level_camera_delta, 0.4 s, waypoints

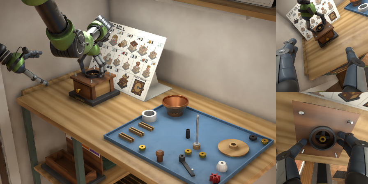R -227 761 1785, 1 100 0, 88 -1 -48, 82, tips 0 -50 145, 12 49 146, -12 49 146. L -416 669 1622, 68 46 57, 29 54 -79, 126, tips 0 75 145, 12 -74 147, -12 -74 147. Base. Camera 880, -1 44 90, 100 3 0

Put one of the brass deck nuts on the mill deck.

R522471495503501497480t500513500i500488500m500488500 L500500500i500500500m500500500 B500500500
